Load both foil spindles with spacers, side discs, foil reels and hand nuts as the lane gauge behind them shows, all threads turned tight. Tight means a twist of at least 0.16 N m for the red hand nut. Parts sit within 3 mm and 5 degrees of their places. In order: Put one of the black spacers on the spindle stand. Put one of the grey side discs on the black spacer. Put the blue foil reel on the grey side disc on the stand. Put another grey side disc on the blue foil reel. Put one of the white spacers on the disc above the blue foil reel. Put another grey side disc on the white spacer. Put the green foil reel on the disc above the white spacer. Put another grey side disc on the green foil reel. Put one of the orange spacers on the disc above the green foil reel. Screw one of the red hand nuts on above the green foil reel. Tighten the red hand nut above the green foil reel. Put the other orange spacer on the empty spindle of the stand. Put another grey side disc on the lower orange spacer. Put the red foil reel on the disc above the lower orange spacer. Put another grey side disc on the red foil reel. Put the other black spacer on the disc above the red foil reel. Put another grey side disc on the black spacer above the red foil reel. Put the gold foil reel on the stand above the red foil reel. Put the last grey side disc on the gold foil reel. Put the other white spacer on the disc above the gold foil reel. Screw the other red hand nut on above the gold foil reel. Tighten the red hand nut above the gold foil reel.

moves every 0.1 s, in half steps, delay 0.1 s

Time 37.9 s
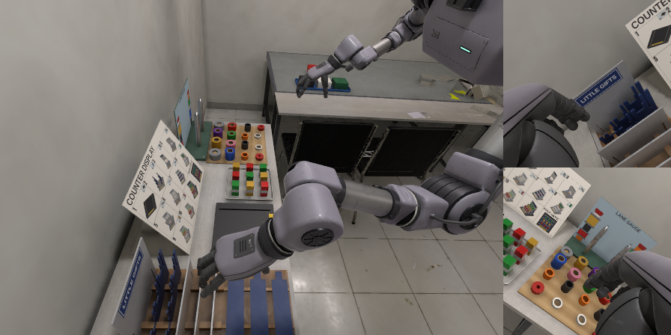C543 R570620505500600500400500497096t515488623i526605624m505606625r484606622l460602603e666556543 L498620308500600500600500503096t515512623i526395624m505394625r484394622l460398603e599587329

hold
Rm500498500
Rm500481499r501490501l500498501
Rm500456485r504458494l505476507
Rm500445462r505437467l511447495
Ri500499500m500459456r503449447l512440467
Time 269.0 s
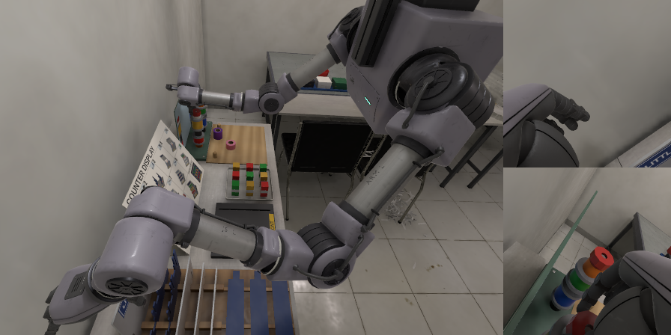C543 R441648502499600501507499600014t524527623i522567625m505545563r488543556l472540551e521607463 L442620292499600502600501502096t515512623i526395624m505394625r484394622l460398603e538605310

R509502500499502497500t499504499i499494499
R504500500t501500500i500501500
Rt501500500
R504498500t501500500i500500499
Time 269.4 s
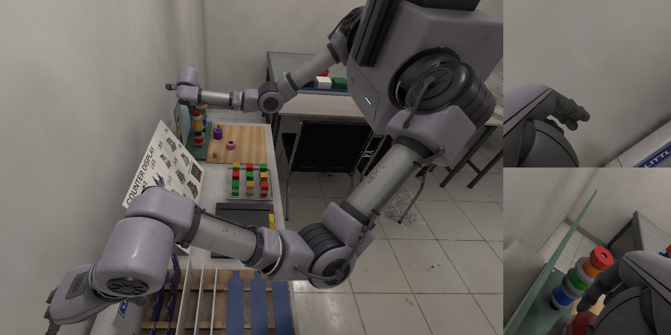C543 R441648502499600500507500600016t525526624i522570626m505545563r488543556l472540551e521606464 L442620292499600502600501502096t515512623i526395624m505394625r484394622l460398603e538605310

R504486500t500499500i500500499
R503472502t499497500i500502500
R510462510499494502500t496492500i501506500m500499503r500499503l500499502
R523464525499490506500t493489500i501510500m500499507r500499505l500499504
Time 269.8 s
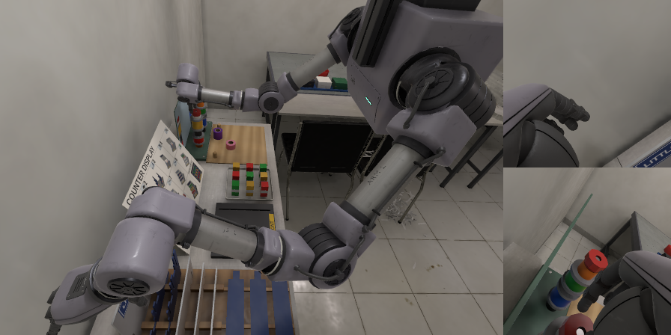C543 R442644502500600500507500600020t525523624i523572625m505545563r488543556l472540551e521606464 L443620291500600502600500502096t515512623i526395624m505394625r484394622l460398603e538605310

R545488546498482512500t492487501i501511500m500498507r500499505l500499504
R563514563496476516500t494487500i501511500m500500506r500499505l500499504
R573530574495472518500t496490500i501508500m500500505r500499504l500499504
R571532573495472520500r500499504l500499503
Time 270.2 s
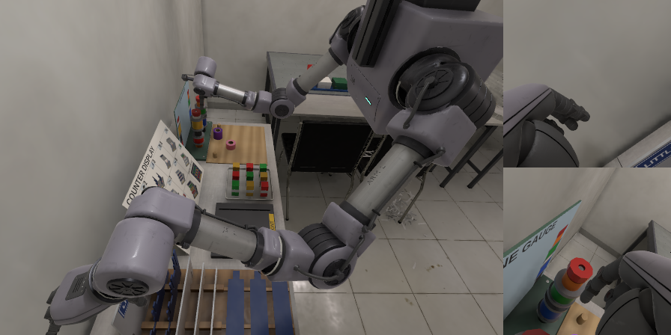C543 R452643513490599497493502600041t517508624i524585626m505543571r489541563l473539556e533616472 L443620292500600502600500502096t515512623i526395624m505394625r484394622l460398603e538605309

R572532576494470522500i500502500l500499502
R570532575495470520500
R570532575494472519500
R564530569494474519500l500500501
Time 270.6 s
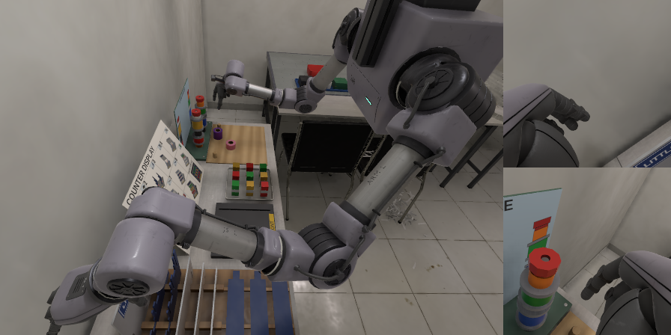C543 R466650528477597490471503596047t515504624i524588625m505543574r489541566l473538559e561622495 L443620292500600503600500502096t515512623i526395624m505394625r484394622l460398603e538605309

R549522551497480514500
R531514534497486510500
R514508515
hold
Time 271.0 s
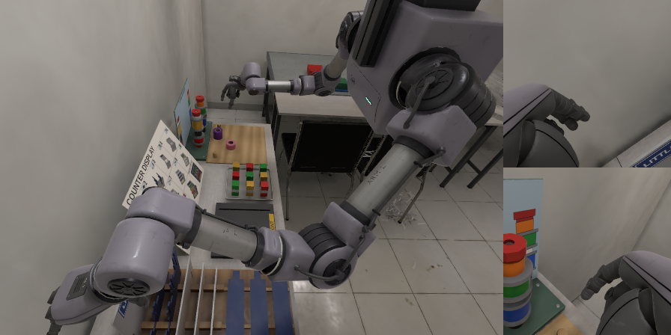C543 R475654537470594484458502591047t515504624i524588625m505543574r489541566l473538560e582612516 L443620291500600502600500502096t515512623i526395624m505394625r484394622l460398603e538605309

hold
R499500502500500500500
hold
hold
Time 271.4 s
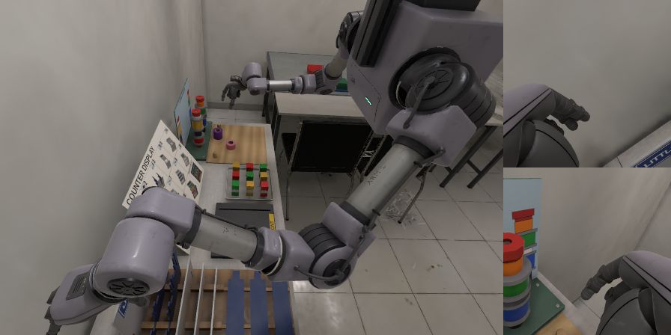C543 R476654538470594484458502591047t515504624i524588625m505543574r489541566l473538560e583611518 L443620291500600502600500502096t515512623i526395624m505394625r484394622l460398603e538605310

hold
hold
hold
hold
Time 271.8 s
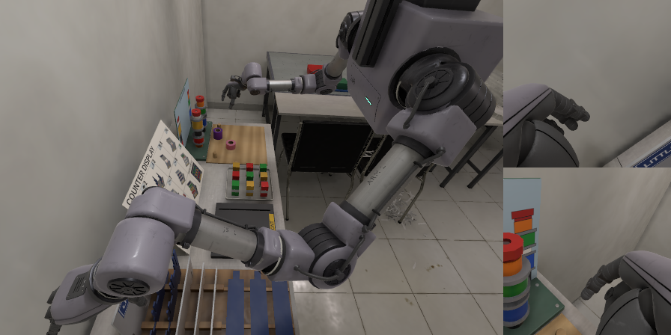C543 R476654538470594484458502591047t515504624i524588625m505543574r489541566l473538560e583611518 L443620292500600502600500502096t515512623i526395624m505394625r484394622l460398603e538605310

hold
hold
hold
hold
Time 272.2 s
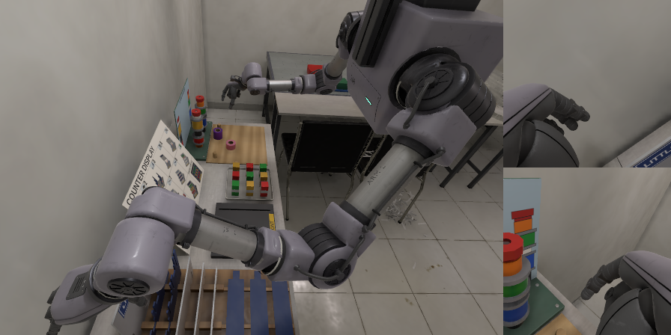C543 R476654538470594484458502591047t515504624i524588625m505543574r489541566l473538560e583611518 L443620292500600502600500502096t515512623i526395624m505394625r484394622l460398603e538605310

done
